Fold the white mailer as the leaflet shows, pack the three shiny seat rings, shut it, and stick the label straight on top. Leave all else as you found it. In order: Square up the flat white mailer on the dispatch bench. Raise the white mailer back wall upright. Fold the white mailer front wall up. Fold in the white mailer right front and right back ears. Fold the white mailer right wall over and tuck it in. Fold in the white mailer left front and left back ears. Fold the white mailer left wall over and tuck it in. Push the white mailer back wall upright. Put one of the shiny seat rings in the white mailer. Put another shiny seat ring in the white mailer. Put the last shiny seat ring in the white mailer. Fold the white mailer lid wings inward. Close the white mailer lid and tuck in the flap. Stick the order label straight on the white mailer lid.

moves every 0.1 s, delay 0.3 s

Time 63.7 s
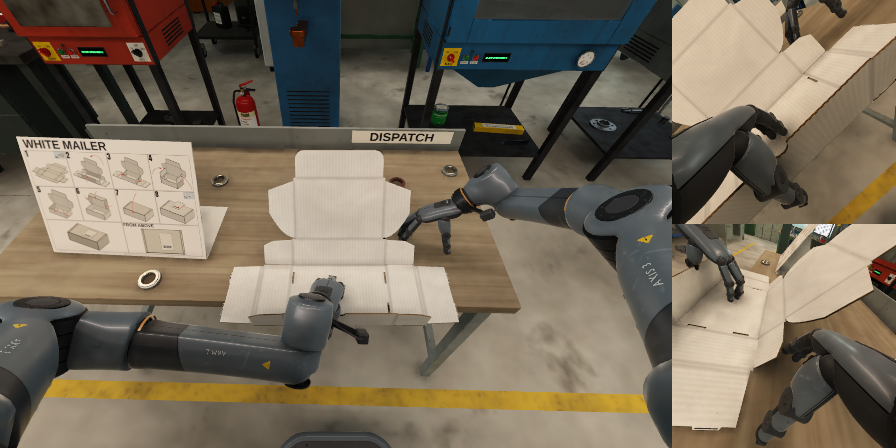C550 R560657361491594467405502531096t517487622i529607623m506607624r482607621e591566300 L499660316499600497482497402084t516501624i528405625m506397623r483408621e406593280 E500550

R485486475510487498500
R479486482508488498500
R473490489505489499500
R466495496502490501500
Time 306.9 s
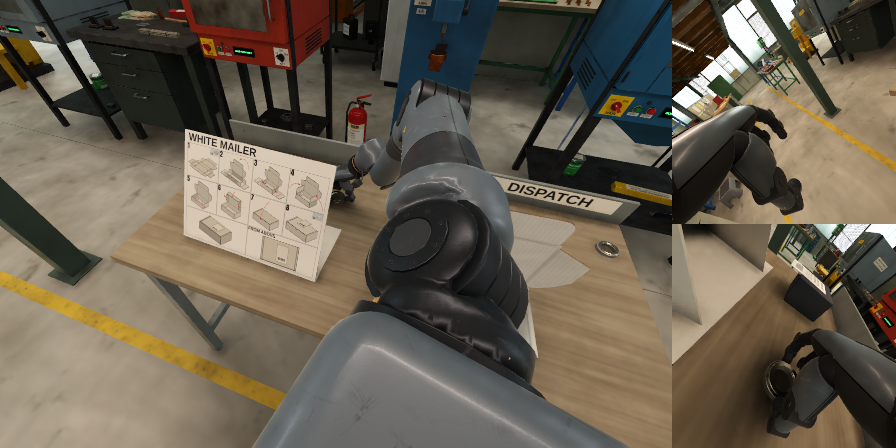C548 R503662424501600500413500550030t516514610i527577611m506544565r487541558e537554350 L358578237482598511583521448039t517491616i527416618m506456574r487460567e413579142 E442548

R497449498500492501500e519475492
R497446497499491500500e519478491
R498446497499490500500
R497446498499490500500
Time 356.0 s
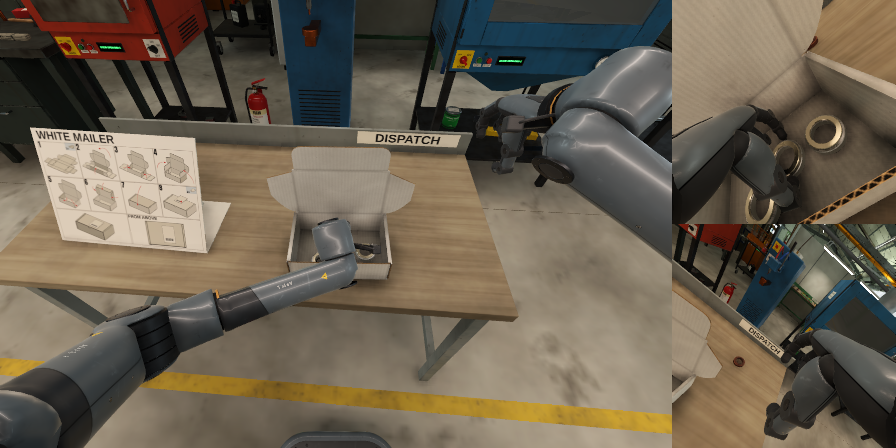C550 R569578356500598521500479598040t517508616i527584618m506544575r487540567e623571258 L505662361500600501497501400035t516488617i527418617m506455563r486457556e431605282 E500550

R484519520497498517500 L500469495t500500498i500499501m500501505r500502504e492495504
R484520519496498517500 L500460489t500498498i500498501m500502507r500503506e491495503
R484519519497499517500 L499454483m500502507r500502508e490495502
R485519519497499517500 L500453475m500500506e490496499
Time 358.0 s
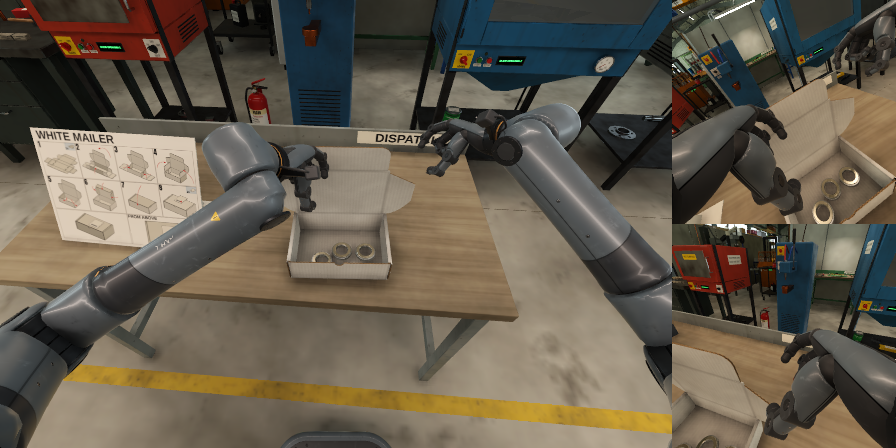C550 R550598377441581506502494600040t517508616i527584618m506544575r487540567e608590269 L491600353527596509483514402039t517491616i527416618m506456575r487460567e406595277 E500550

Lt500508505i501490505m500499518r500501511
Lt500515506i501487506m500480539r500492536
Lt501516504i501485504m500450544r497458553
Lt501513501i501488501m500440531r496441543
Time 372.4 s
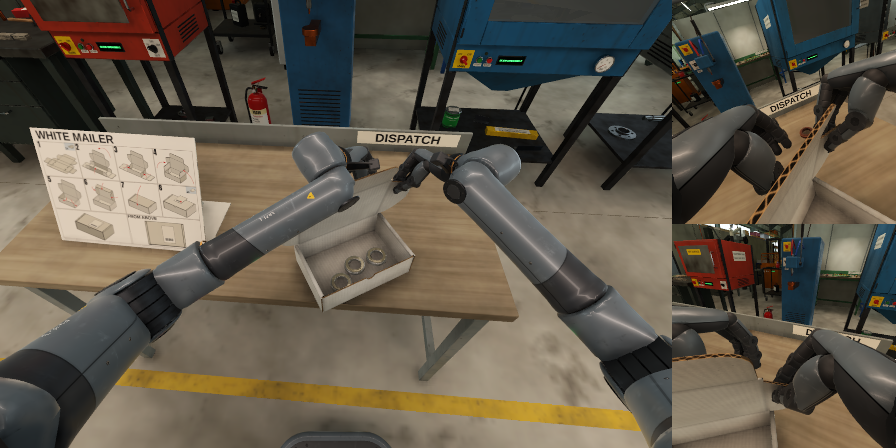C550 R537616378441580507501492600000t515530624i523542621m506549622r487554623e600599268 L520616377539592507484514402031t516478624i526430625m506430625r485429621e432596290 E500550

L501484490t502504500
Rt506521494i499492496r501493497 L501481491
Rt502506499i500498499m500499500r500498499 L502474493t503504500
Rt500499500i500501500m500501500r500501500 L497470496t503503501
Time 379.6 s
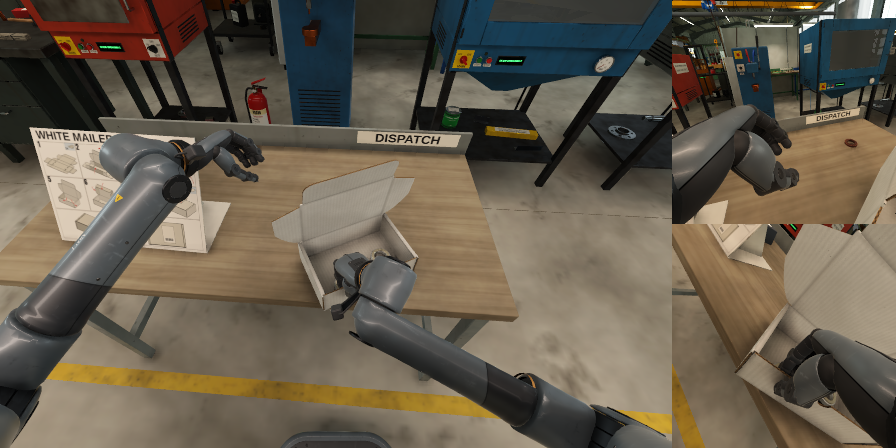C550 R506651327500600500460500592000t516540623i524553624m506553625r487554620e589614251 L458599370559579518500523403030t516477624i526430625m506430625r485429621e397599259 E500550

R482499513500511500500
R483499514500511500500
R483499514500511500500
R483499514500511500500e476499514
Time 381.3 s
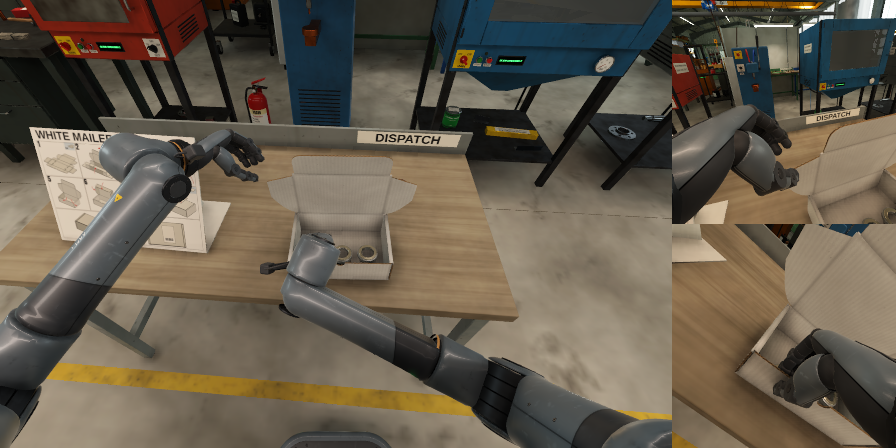C550 R488651341500600500500500600000t517538624i524555624m506555625r487555621e562616267 L458599370559579518500523403030t516477624i526430625m506430625r485429621e397599259 E500550

Rt500490500i501511500m500511499r499511500
Rt500485500i501516500m500514499r499510500
Rm500511500r499509500
Rm500507500r499508500
hold
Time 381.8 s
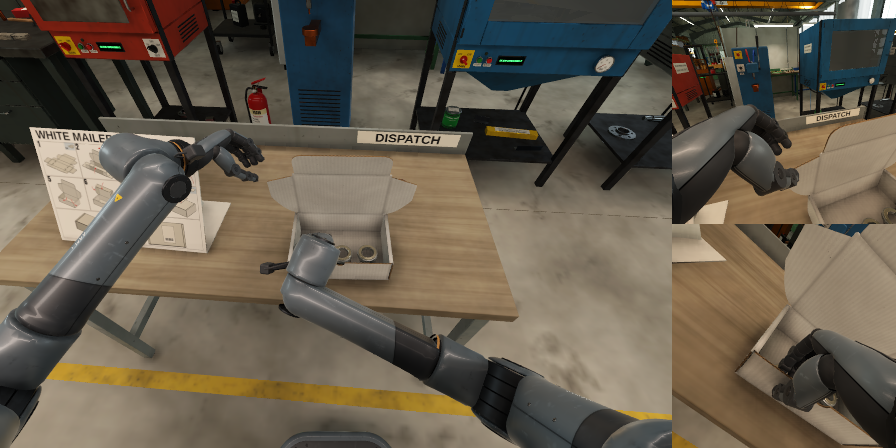C550 R488651341500600500500500600012t517533624i525561624m506562625r486561621e562616267 L458599370559579518500523403030t516477624i526430625m506430625r485429621e397599259 E500550

hold
hold
hold
hold
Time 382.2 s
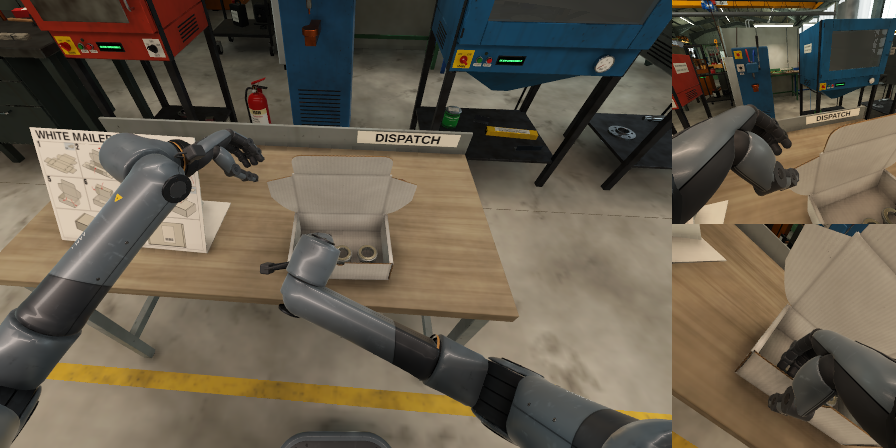C550 R488651341500600500500500600035t517521624i526573624m506573625r485572621e562616267 L458599370559579518500523403030t516477624i526430625m506430625r485429621e397599259 E500550

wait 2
R500498500t500497500i500502500m500503500r500502500
R500488500t500495500i500504500m500505500r500504500e506494511
R500476500e507491517
R501469500r500503500e503492514
R500465500 L501501500
R501458499501499502500 L505505502499501500500
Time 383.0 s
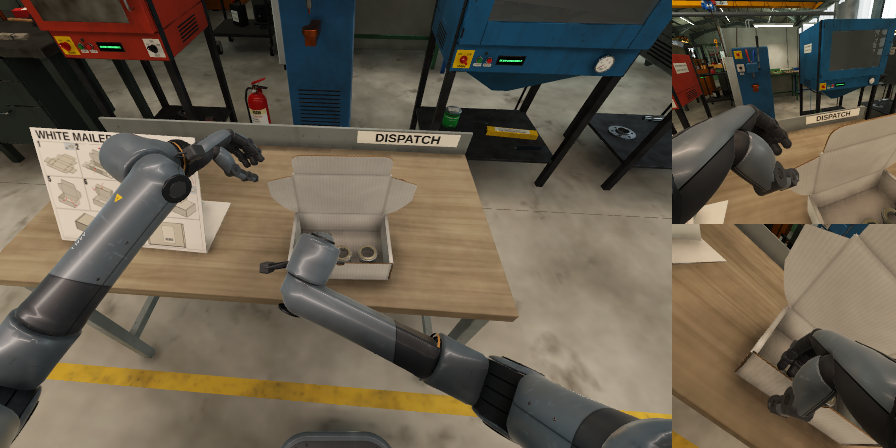C550 R488649341499600500500500600040t517519624i526575624m506575625r485575621e563615268 L458599370559579518500523403030t516477624i526430625m506430625r485429621e397599259 E500550

R501451497502498505500 L510511505
R502449497502498506500 L513513506498500500500
R503448498501498506500e499494510 L515514506
R502449500501497506500 L514513506498500500500
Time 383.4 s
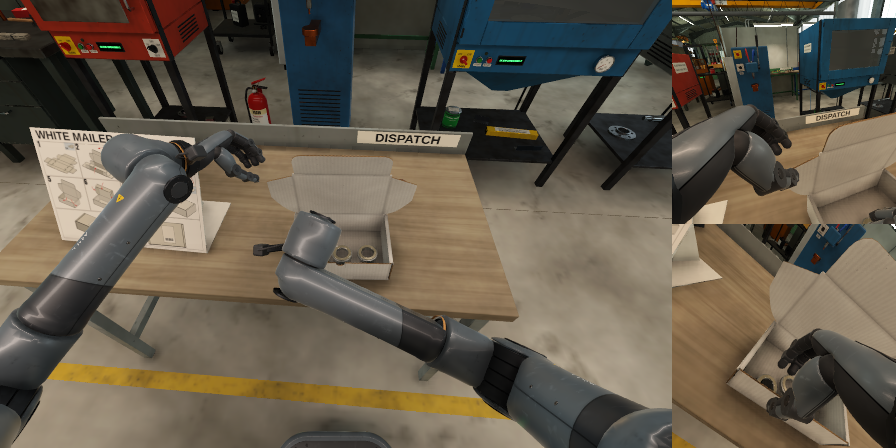C550 R488631341497600501499499600045t516516624i526577624m506578625r485578621e564612273 L460600371559579517499522402030t516477624i526430625m506430625r485429621e399600261 E500550

R502450503502497507500e501487518 L513513506
R502452510502497507500e504482524 L512513506498500500500
R503453518502497506500e500481524 L513513506
R503456524502498506500e494482521 L514513506498500500500
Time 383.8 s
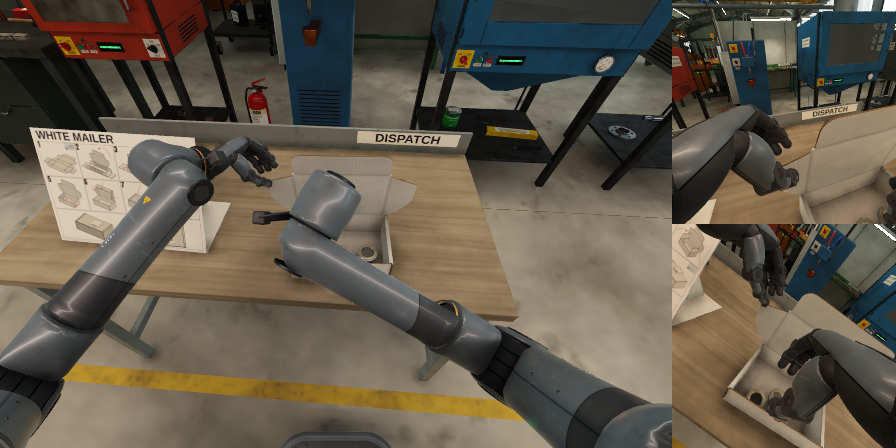C550 R488611341489599503496496600045t516516624i526577624m506578625r485578621e563610277 L465606373559580515499519402030t516476624i526430625m506430625r485429621e401601263 E500550

R502460528502498507500e493483519 L512513506t500497500i500504500m500503500r500504500
R501467533502497507500 L507508503499500500500t500495500i499506500m500505500r501506500
R500475538502497507500 L502502501i499507500m500505500
R500484543502498507500 Lt500496500i499507500m500505500r501506500
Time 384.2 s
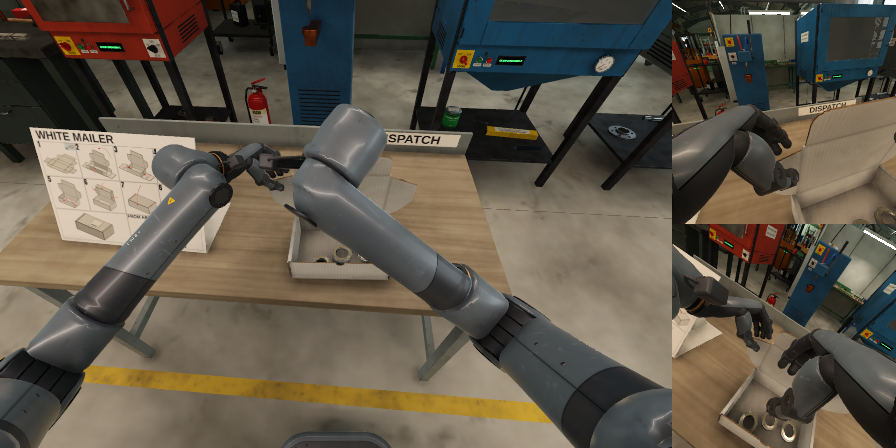C550 R489591347479598505493493599045t516516624i526577624m506578625r485578621e562603286 L470611375559580513499517401030t516476624i526430625m506430625r485429621e405603266 E500550

R499492547502498507500 L500500500t500496500i499507499m500505500r501506500
R499496551503498507500 Lt500496500i499507499m500505500r501506500
R500499549503498506500 Lt500496500i499506500m500505500r501506499
R500507531502499504500 Lt500496500i500505500m500505500r501506499
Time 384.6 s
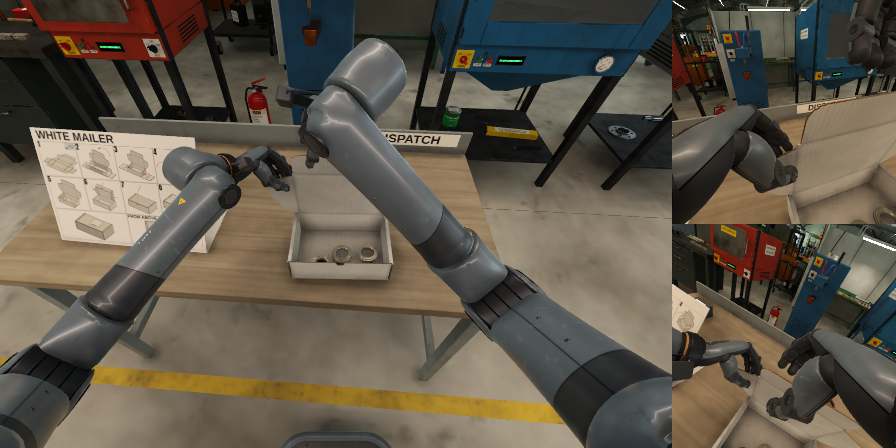C550 R489579366468595506489490599045t516516624i526577624m506578625r485578621e559594295 L472613376559580512498516401018t517471624i525438625m506436625r486437621e407603267 E500550

R500516512 Lt500496500i500505500m500505500r501506500
R500520502 Lt500495500i500504500m500505500
R500520501 Lt500495500i500503500m500505500r500503500
R500520501 Lt500497500i500501500m500505500
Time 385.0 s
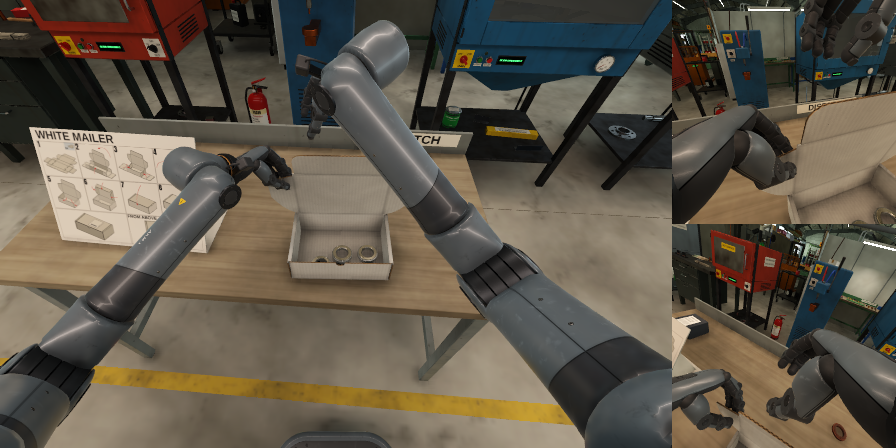C550 R488579382461592507487487598045t516516624i526577624m506578625r485578621e558590297 L472613376559580512499516401008t517467624i524444625m506441625r487443621e407603267 E500550

R500520502 Lt501490497i499507497m500502499r500503499
R500512501 Lt503480492i499513494m500504497r500504498
R500504500 Lt504472487i499517492m500506496r500505498
Lm500506496
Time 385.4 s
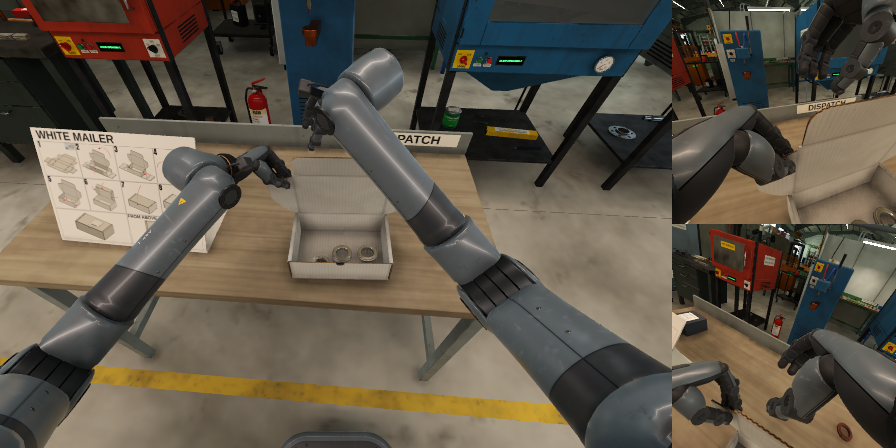C550 R488588383461592508488486598045t516516624i526577624m506578625r485578621e559594295 L472613376559580512499516401001t516464624i524447625m506447625r487447621e407603267 E500550

Lt504473488i499518493m500507497
Li499518492
hold
hold
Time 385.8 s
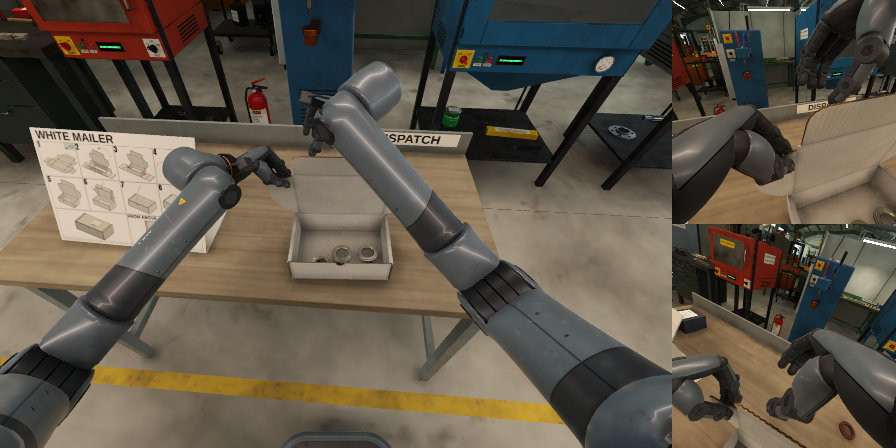C550 R488591383461592508488486598045t516516624i526577624m506578625r485578621e559595294 L472613376559580512498516401000t516462623i524448625m506447624r487448621e407603267 E500550

L500499499
hold
hold
hold
R501500494 L500501500
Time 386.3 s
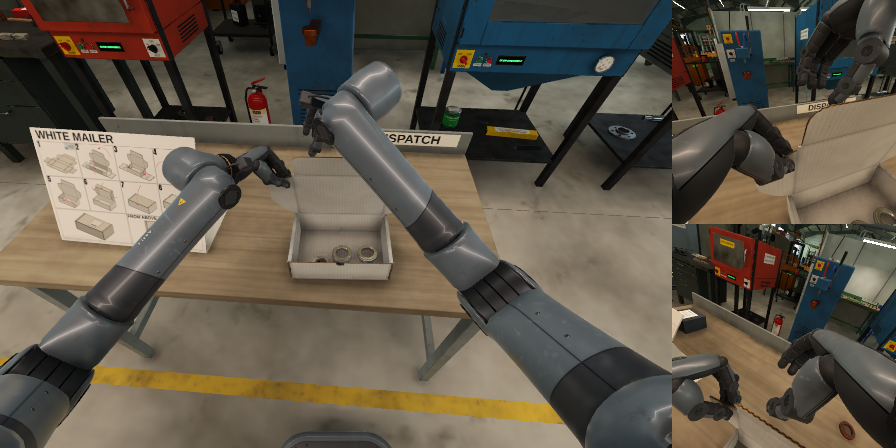C550 R488591383461592508488486598045t516516624i526577624m506578625r485578621e559595294 L472613376559580512499516401000t516462623i524449625m506448624r487448621e407604267 E500550

R501500488 L500503501499500500500
R500501486 L500504502498500500500
R499503488 L500505503497500500500
R499506487 L500505504
R500508486t501497500 L500506504498500501500
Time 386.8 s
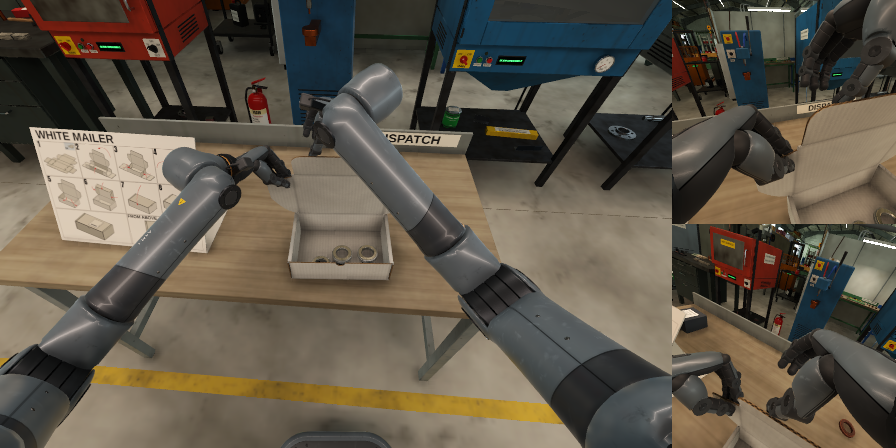C550 R488591381461592508488486598045t516516624i526577624m506578625r485578621e559597293 L472613376559580512499516401000t516462623i524449625m506448624r487448621e407603267 E500550

R500512485t501495500
R499515485t501492500
R499518488t499491501 Lt505471487i499514493m500505497
R500518491t498490501e507508490
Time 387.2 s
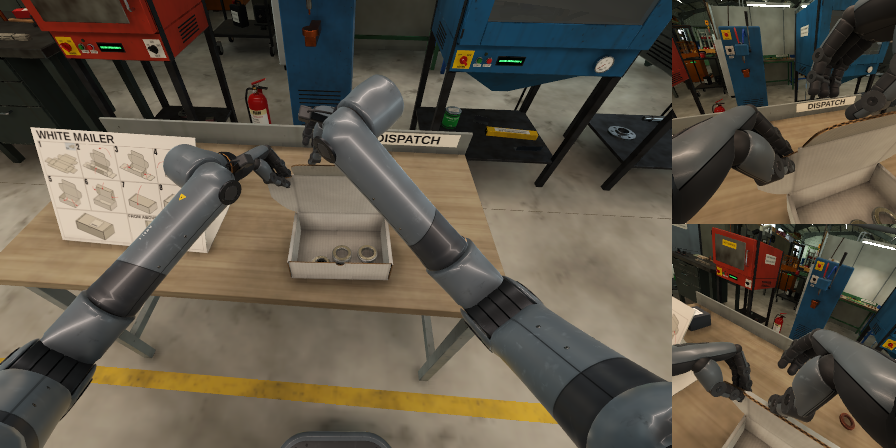C550 R488592376461592509488485598040t517522623i526577624m506578625r485578621e561600290 L472614377559580510498513401000t516463624i524450624m506449624r487448621e407603269 E500550

R500513496t497490501
Rt497490501
R501505501t496489500
Rt496489500
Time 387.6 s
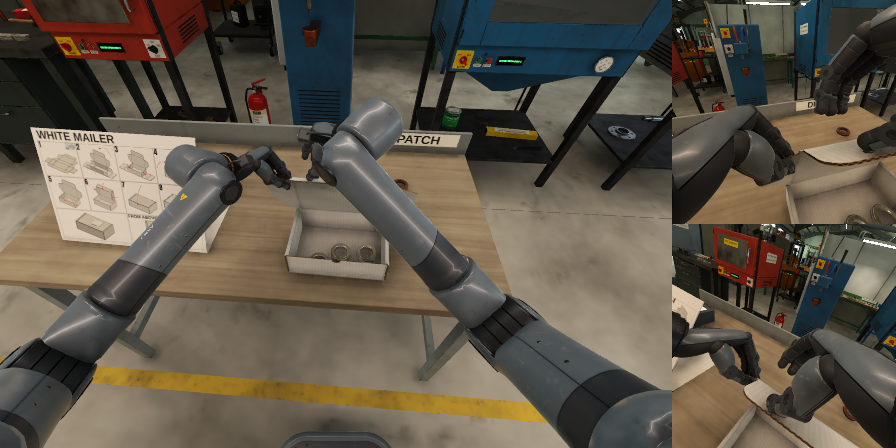C550 R488598370461592509488485598041t519520623i526577624m506578625r485578621e563604285 L472614377559580509498513401000t516464624i524451624m506449624r487447621e407603269 E500550

Li499512495m500504498
Rt496490500
hold
Rt496491500
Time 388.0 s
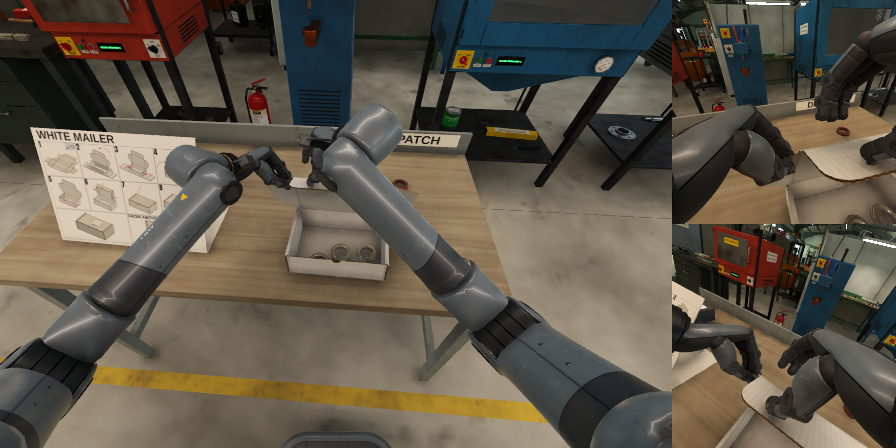C550 R488599369461592509488486598045t518517623i526577624m506578625r485578621e563605285 L472615377559580509498513401000t516464624i524451624m506448624r487447621e407603269 E500550

hold
hold
R500510497
R500518494
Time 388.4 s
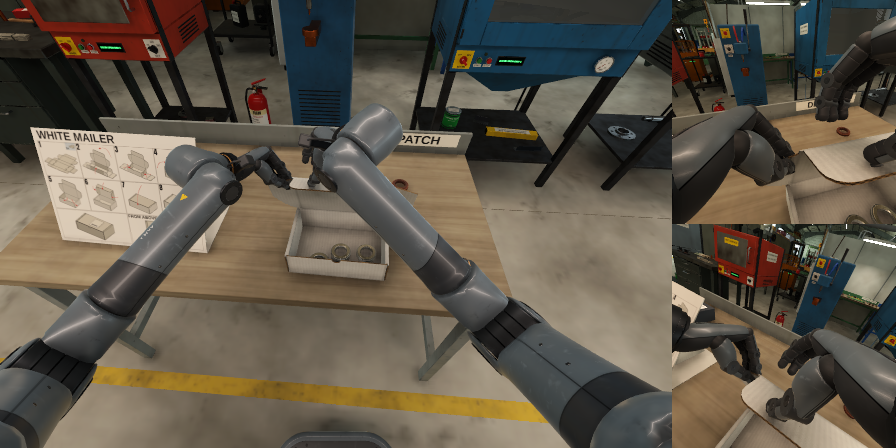C550 R488599369461592508488486598046t517515623i526577624m506578625r485578621e563605285 L472614377559580509498513401000t516464624i524451624m506448624r487447621e407603269 E500550

R501523496t497493501
R501524501t499499501i500499500m500498500r500498500
R500524506t501503500m500499500 Lt506470486r500506497
R500523509t502511499i500496500m500498500r500495500
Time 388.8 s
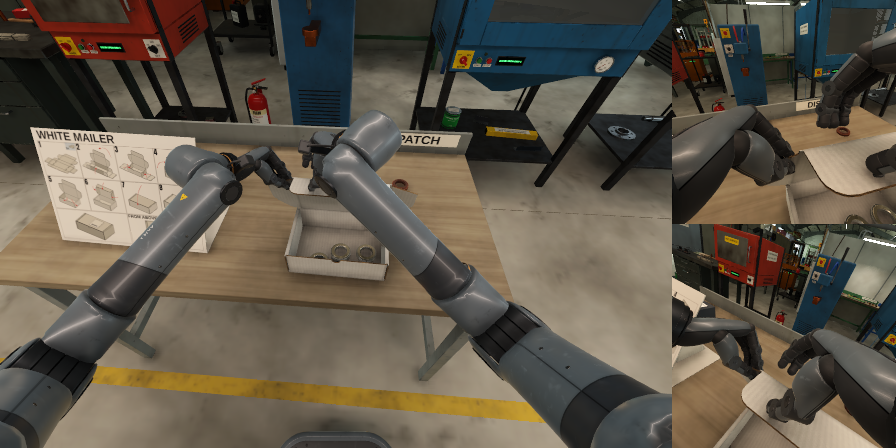C550 R488602368461592508488486598047t516514623i526577624m506578625r485578621e564606283 L472614377559580509498513401000t516464624i524451624m506448624r487447621e407603269 E500550

R500521511t502515497i500494499m500497499
R500519511t501513498m500498499
R500512508t501513498i499492499m500496499r500496500 Li499514494
Rt500505500i500496500m500498500 L500503501499500500500
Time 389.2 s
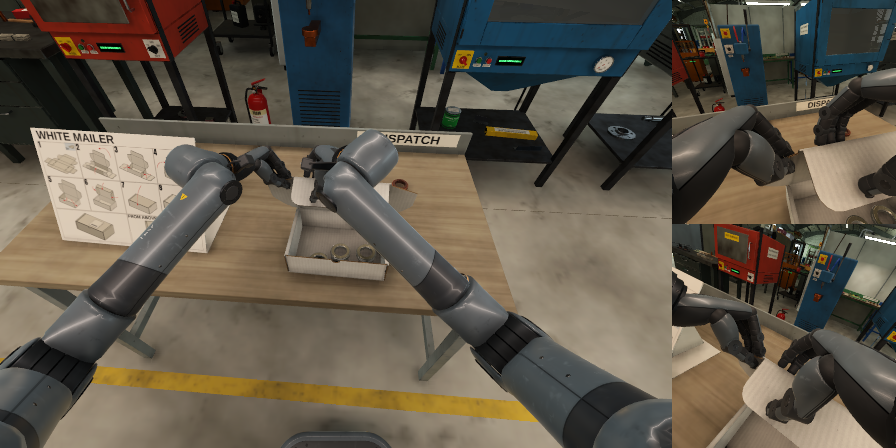C550 R488610369461592508488486598047t516513624i526578624m506577624r485576621e564608280 L472614378559580509498513401000t516463624i524451624m506448624r487447621e407603269 E500550

Rt500502500m500499500
hold
R500503502500501500500t500504500i500496500m500499501r500498500
R500505507500505500500
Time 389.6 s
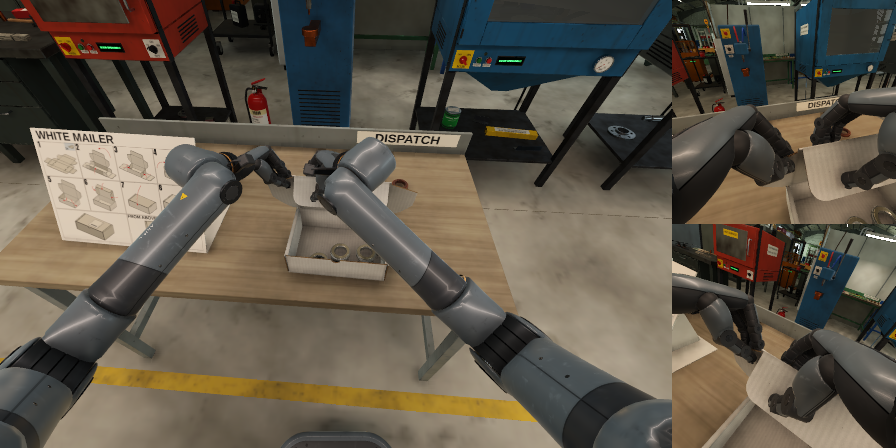C550 R488615372461592508488486598035t517521623i526574624m506573624r485570621e564608280 L472614378559580509498513401000t516463623i524450625m506448624r487447621e407603269 E500550

R500508511500508499500e497497504
R500508511500507499500t500505499m500499500e500496506 Lt506471487i499515493
R500506509
R501505508
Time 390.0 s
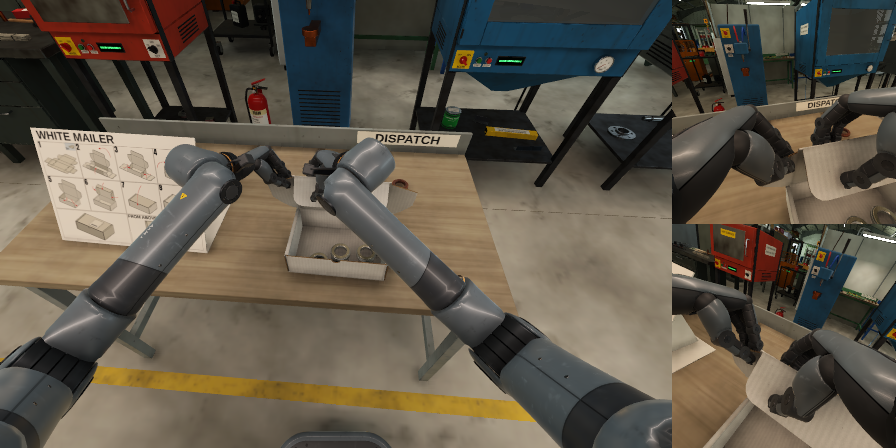C550 R488615373461592509491486599035t517521623i526572624m506572624r485569621e563608280 L472614378559580509498513401000t516463623i524450625m506448624r487447621e407603269 E500550

R501504507
R501504506t501505500
R501504505t501507499i500497499m500498499r500498500
Rt501508499i500496499m500497499
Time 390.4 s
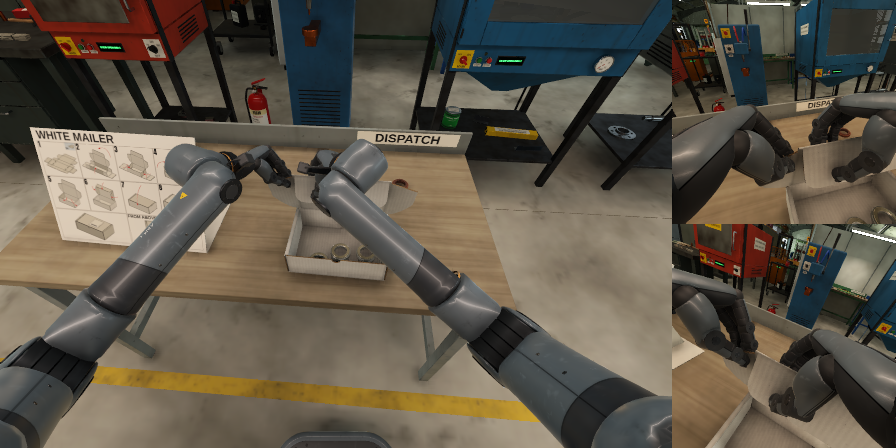C550 R488617376462592512496486599032t516522623i526570624m506571624r486568621e563607282 L472614378559580509498513401000t517462623i524449625m506447624r487447621e407603269 E500550

R500502503t500509499i500496500r500498500
Rt500509499i500497500m500497500r500498500
Rt500510498i500497500m500497500
Rt501511498i500496499m500497500r500497500
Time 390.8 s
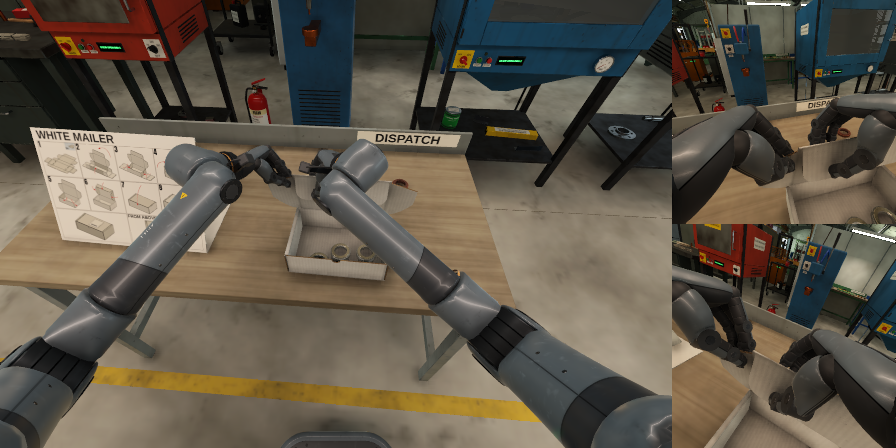C550 R489618377462592512497486599028t517524623i525568623m506570624r486567621e563607282 L472614378559580509498513401000t517462623i524449625m506447624r487447621e407603269 E500550

Rt501512497i500495499m500496499r500497500
Rt501512497i500495499 Lt505472487i499517492
Rt501512497i500495499m500496499r500498500
Rt502512497i500496499m500497500r500498500
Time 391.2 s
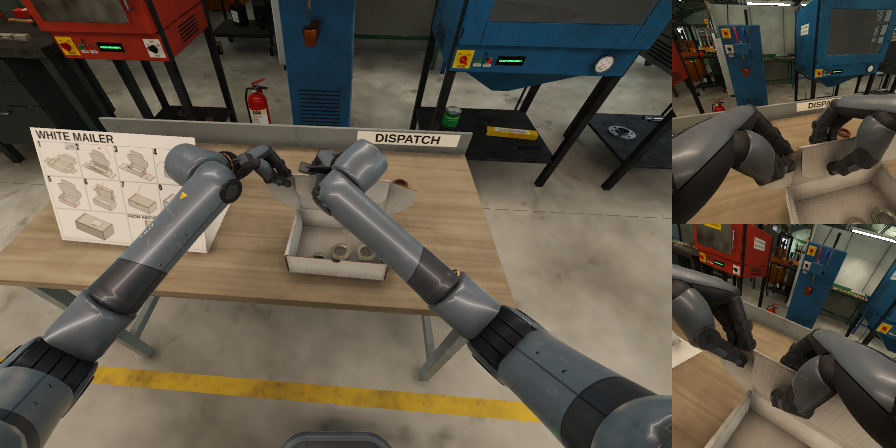C550 R489618377462592512497486599020t517529622i525564623m506566624r486565621e563607282 L472614378559580510498513401000t517462623i524449625m506447624r487447621e407603269 E500550

Rt502512497i500496499m500497500r500498500
Rt502512496i500495499m500497500r500497500
Rt502513496i499494499m500496500
Rt502514495i499493498m500496499r500497500
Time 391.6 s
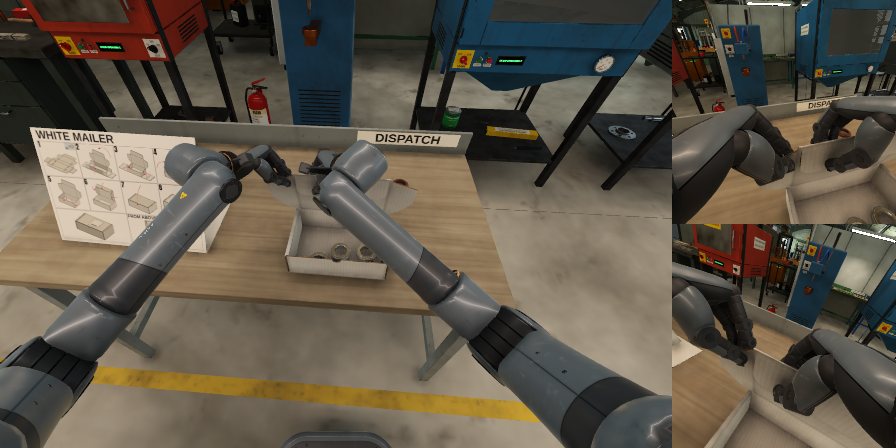C550 R489618377463592512497486599008t517536621i525559622m506562623r486561621e563607282 L472614378559580510498513401000t517462623i524449625m506447624r487448621e407603269 E500550

Rt502516494i499491497
Rt502517494i499490497m500497499r500497500
Rt503518493m500497499
Rt503520492i499489496m500496499
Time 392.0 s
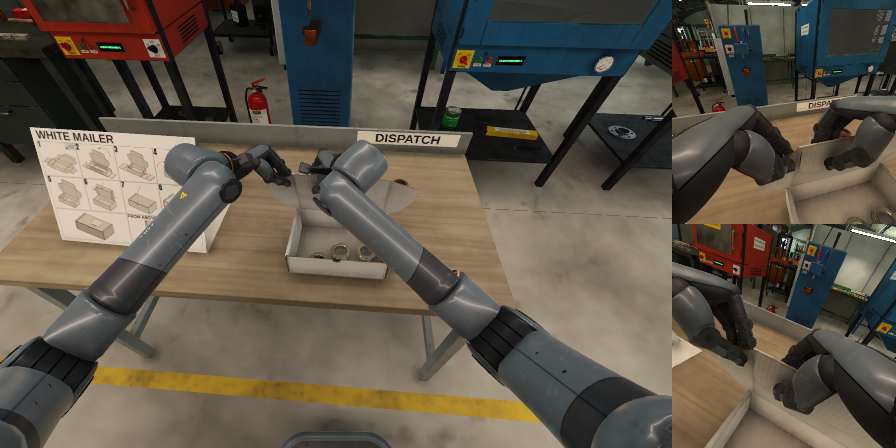C550 R489618377462592512497486599005t517537622i525558623m506558623r486558621e563607282 L472614378559580510498513401000t517462623i524448625m506447624r487448621e407603269 E500550

Rt502516494i499491497m500497499
Rt501505499i500497499m500499500
Rt500499500i500501500m500501500r500501500
Rt500499500i500502500m500502500r500502500
Rt500499500i500503500m500503500r500503500
Rt500499499i500503500m500504500r500504500
Rt500496499i501506500m500507500r499508500
Rt500492500i501508501m500508501r499511500
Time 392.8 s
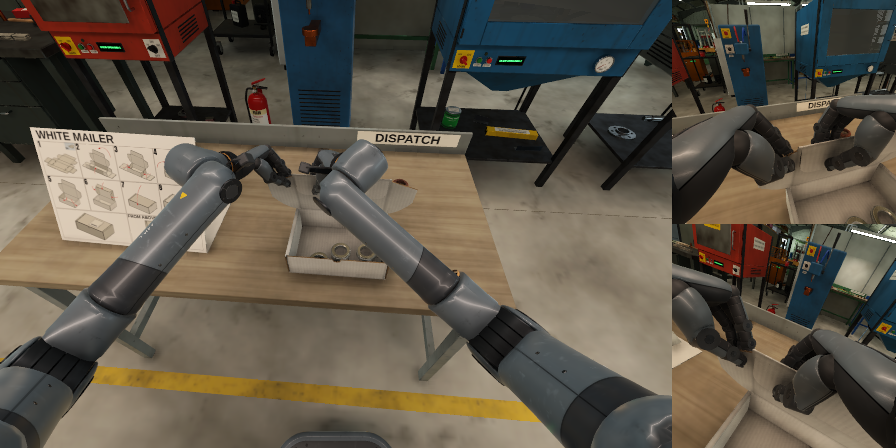C550 R489618377462592512497486599008t516534622i525558623m506558623r487557621e563607282 L472614378559580510498513401000t517462623i524449625m506447624r487448621e407603269 E500550

Rt500492501i501507501m500507502
Rt500493501i500505501m500505501
hold
hold
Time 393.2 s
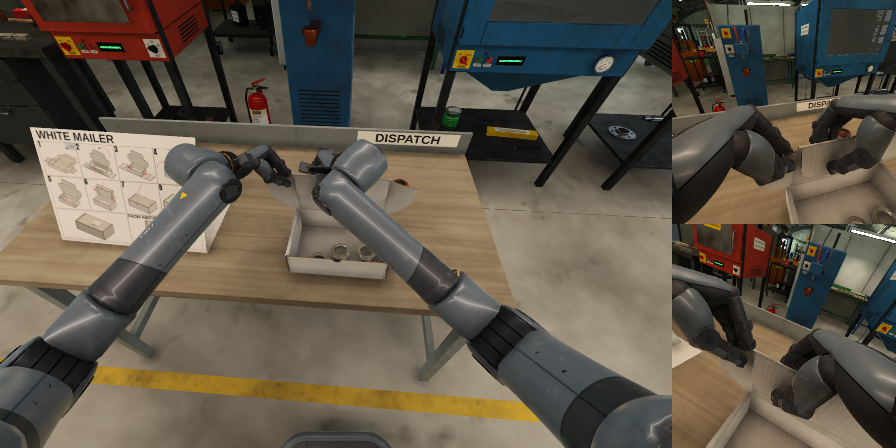C550 R488618377462592512497486599021t517527622i525564624m506565623r486565621e563607282 L472614378559580510498513401000t517462623i524449625m506447624r487448621e407603269 E500550

Rt500501500i500501500
Rt500503500
Rt500504500
R499499497500499500500t500505500
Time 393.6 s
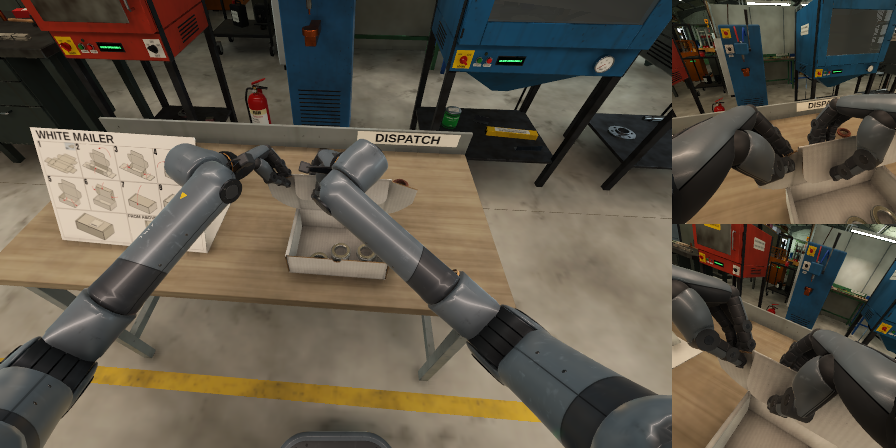C550 R489618378462592512497486599034t517519623i526569624m506570624r485570621e563607282 L472614378559580509498513401000t517462623i524449625m506447624r487448621e407603269 E500550

R498497494500498500500t500505500
R498495492t500505500
R498493491t500505500m500500501
R498491490t500505500
R498489490t500505499
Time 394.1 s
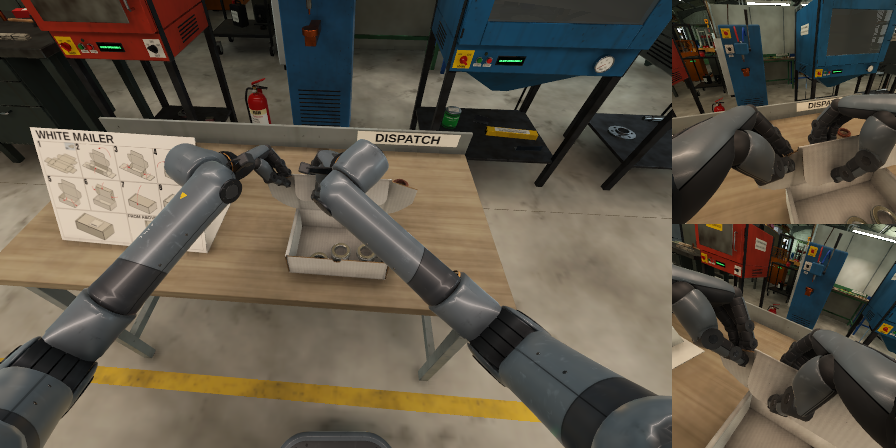C550 R488617376462592511495486599033t517521624i526570624m506570624r485570621e563607281 L472614378559580509498513401000t517462623i524449625m506447624r487448621e407603269 E500550

R498487490
R498484489i500496500m500498499 L500503500t504472487m500504499r500504498
R499477490
R502471492t500499500i499494499m500496498 Lt504477491i499511495m500502499r500503499
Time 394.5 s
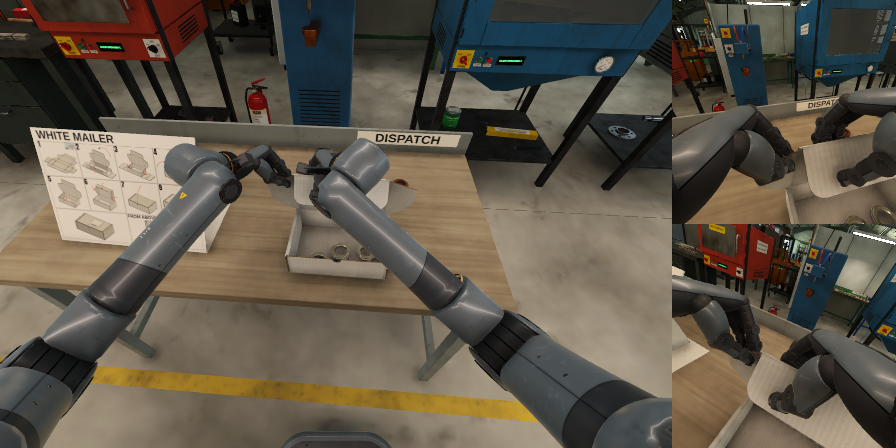C550 R488613371462592511495486599032t517525624i526573625m506572626r485570621e564608280 L472614378559580509498513401000t517463623i524450625m506448624r487448621e407603269 E500550

R518473496498500502500t500497501i499493499m500495498 L500500502t502492498i500504499m500501500r500502499
R536479499496501503500i500499500m500497499 L500499501t500501500i500499500m500500499r500501500
R547484500495502503500t500498500i500501500m500500501e524498496 L500499500t500502500m500499500r500499500
R549485500496502503500i500502500m500501501 Lt500502500i500498500m500498500r500498500
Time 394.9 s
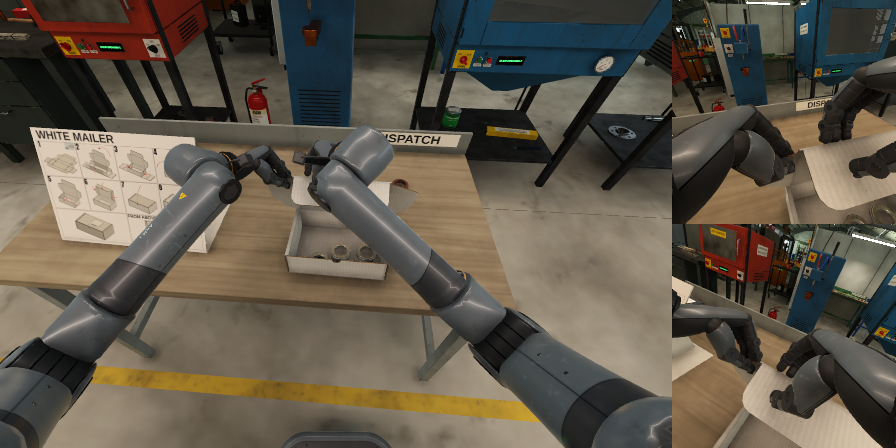C550 R488604368462592511495486599028t517527623i526570625m506571625r485571621e563607282 L472614377559580509498513401000t516463623i524450624m506448624r487447621e407603269 E500550

R549490500496502503500 Li500496500m500497500r500497500
R548495500496503503500 L499500500t501503500i501490500m500494500r499493500
R549500501497504504500 L496502501502501501500t501509499i502482499m500489500r499490500
R550502502497504504500 L493505501503501502500i502481498m500489500r499489500
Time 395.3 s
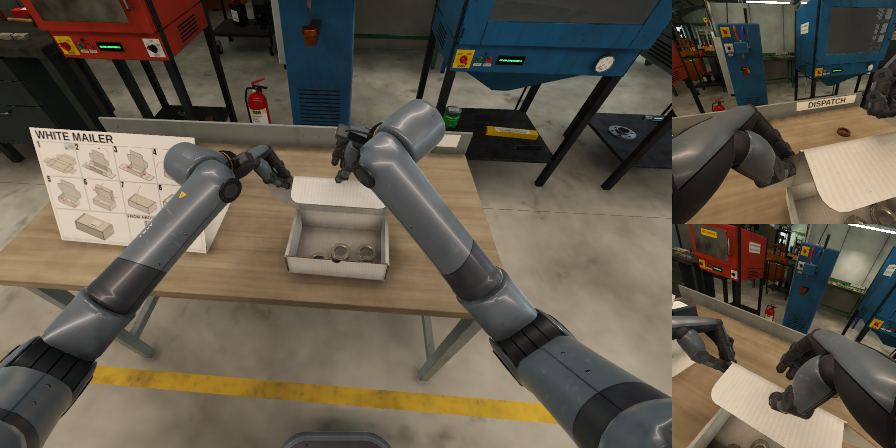C550 R505597367458591507498491600029t517524624i526569625m506570625r485570621e572606280 L472614377559580509498512401002t516467624i524451624m506447624r487446621e407602269 E500550

R549505502498504504500 L491506501503502502500t500504499i501488499
R547508502500504503500 L491506501503502502500i500496501
R542514501504503502500 L490506502503502502500t500499500i500501501
R537519501508502502500 L490507502503502502500
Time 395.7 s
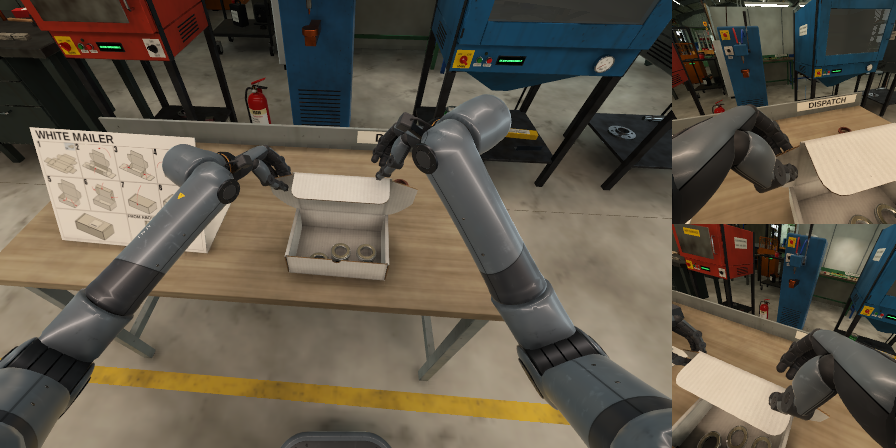C550 R526596368453588505503496600030t517524623i526570625m506570625r485570621e580607275 L471615378558581510497514401020t517473623i525436624m506437624r486436621e406602268 E500550

R532525502512501502500 L490507501504502502500
R527527502514500501500 L491506501503501502500
R516519501509500501500 L495503501502501501500
R506507500
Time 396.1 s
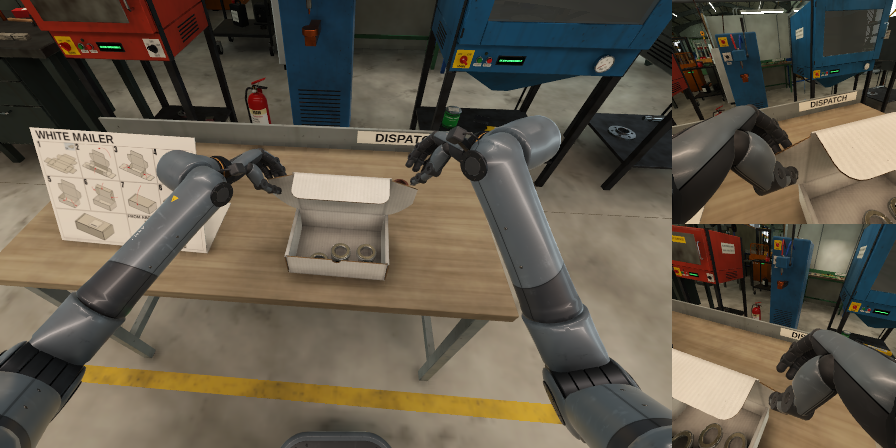C550 R546602369449585514508489599030t517524623i526570625m506570625r485570621e587612261 L466618379555582512493519402024t517474623i525433625m506433624r486432621e404602266 E500550

hold
hold
hold
hold
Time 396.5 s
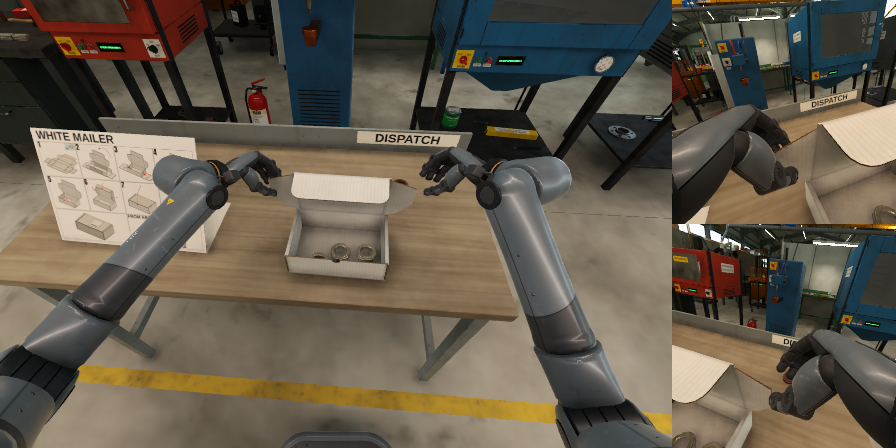C550 R552609370448583522508479597030t517524623i526570625m506570625r485570621e587614255 L464619379555583514491522403024t517474623i525433625m506433624r486432621e403601266 E500550

hold
L501500500
hold
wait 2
R496507501500501500500
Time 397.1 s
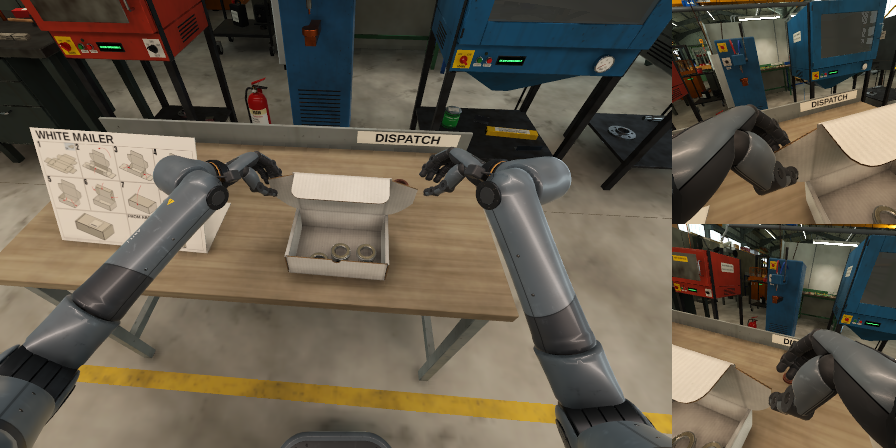C550 R552608370448583522508479597030t517524623i526570625m506570625r485570621e587614255 L464619379555583514491522403024t517474623i525433625m506433624r486432621e404601266 E500550

R492513503t500502500i500498500m500497500r500498500 Lt500498500i500502500m500502500r500503500
R490516504500501500500t500504500i500495500m500495500r500495500 L500500501499499500500t500496500i500504500m500504500r500506500
R490516504500501500500t500504500m500494500 Li500504500m500504500
R490516503500501500500t500504500i500495500m500494500r500495500 L500500501t500497500i500504500m500504500r501506500
R490515503500501500500t500503500i500495500m500494500r500495500 L500499501t500497500i500505500m500504500r501506500
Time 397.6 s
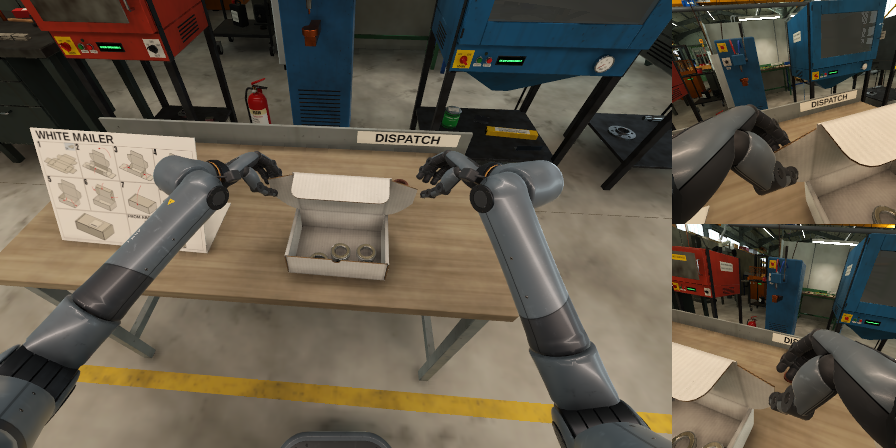C550 R550611371449583523509479597029t517524623i526570625m506569625r485570621e585615255 L464619379555583514491522403024t517474623i525433625m506434624r486433621e404601266 E500550

R494510502t500503500i500495500m500494500r500495500 L500499501m500504500r501506500
R498503501t500503500i500495500m500494500r500495500 Lt500497500i500505500m500504500r501506500
Rt500504500i500495500m500494500r500495500 Lt500497500i500505500m500504500r501506500
Rt500504500i500495500m500494500r500495500 Lt500497500i500505500m500504500
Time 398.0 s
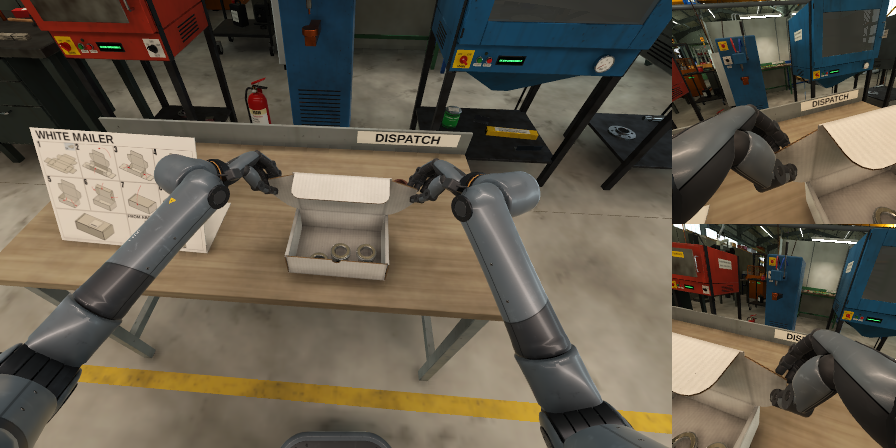C550 R546618372449583523510479597018t517529623i525563625m506562625r486564621e582616254 L464619380555583513492521403015t517470623i525438625m506439624r486440621e404601267 E500550

Rt500504500i500495500m500495499r500495500 Lt500497500i500505500m500505500
Rt500504500i499495500m500496499r500495500 Lt500497500i500505500m500505500
Rt500504500i500495500m500499499r500495500 Lt500496500m500504500
R500500499500501500500t500502500 L500500499500499500500i500501500m500501500
